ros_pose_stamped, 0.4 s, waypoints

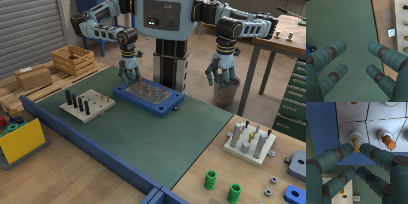R 416 -50 966, 0 0 -100, 30 95 0, 8, tips 19 -12 131, 19 11 131, -19 7 131, -19 -9 130. L 459 359 1067, 0 0 -100, 55 83 0, 27, tips 18 21 131, 19 -22 131, -19 -21 131, -19 21 131. Base. Camera 1346 405 1570, -77 -28 -57, -35 94 1
right_pose: {position: {x: 0.4161, y: -0.0502, z: 0.9661}, orientation: {x: 0.152, y: 0.988, z: 0.000, w: 0.001}}
right_gripper: {position: 0.0076}
right_thumb: {thumb_x: 0.0187, thumb_y: -0.0124, thumb_z: 0.1307}
right_index: {index_x: 0.0186, index_y: 0.0114, index_z: 0.1310}
right_middle: {middle_x: -0.0186, middle_y: 0.0071, middle_z: 0.1306}
right_ring: {ring_x: -0.0186, ring_y: -0.0087, ring_z: 0.1304}
left_pose: {position: {x: 0.4593, y: 0.3586, z: 1.0670}, orientation: {x: -0.288, y: -0.958, z: 0.000, w: 0.001}}
left_gripper: {position: 0.0267}
left_thumb: {thumb_x: 0.0185, thumb_y: 0.0213, thumb_z: 0.1309}
left_index: {index_x: 0.0186, index_y: -0.0216, index_z: 0.1312}
left_middle: {middle_x: -0.0186, middle_y: -0.0214, middle_z: 0.1308}
left_ring: {ring_x: -0.0186, ring_y: 0.0212, ring_z: 0.1306}
base: {forward: 0.0000, left: 0.0000, turn_left: 0.000}

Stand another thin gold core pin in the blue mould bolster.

right_pose: {position: {x: 0.5086, y: -0.1560, z: 0.9619}, orientation: {x: 0.152, y: 0.988, z: 0.000, w: 0.000}}
right_gripper: {position: 0.0125}
right_thumb: {thumb_x: 0.0187, thumb_y: -0.0152, thumb_z: 0.1307}
right_index: {index_x: 0.0186, index_y: 0.0144, index_z: 0.1310}
right_middle: {middle_x: -0.0186, middle_y: 0.0148, middle_z: 0.1306}
right_ring: {ring_x: -0.0186, ring_y: -0.0138, ring_z: 0.1304}
left_pose: {position: {x: 0.4591, y: 0.3583, z: 1.0670}, orientation: {x: -0.288, y: -0.958, z: 0.000, w: 0.001}}
left_gripper: {position: 0.0272}
left_thumb: {thumb_x: 0.0185, thumb_y: 0.0210, thumb_z: 0.1307}
left_index: {index_x: 0.0186, index_y: -0.0220, index_z: 0.1312}
left_middle: {middle_x: -0.0186, middle_y: -0.0217, middle_z: 0.1308}
left_ring: {ring_x: -0.0186, ring_y: 0.0209, ring_z: 0.1307}
